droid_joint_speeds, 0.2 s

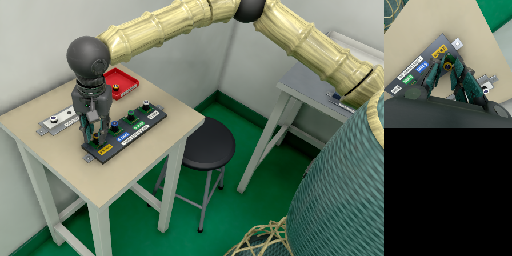R joints 105 1 81 83 106 83 -43, 693 267 855, 0 0 -100, 84 54 0, 24. Torso joints 453. Base. Camera 230 625 1480, 33 -63 -71, -80 -59 15

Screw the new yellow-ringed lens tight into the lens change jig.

[-0.10, 0.02, 0.13, 0.01, -0.13, 0.10, -1.89, 0.78, 0.000, 0.000, 0.000, 0.00]
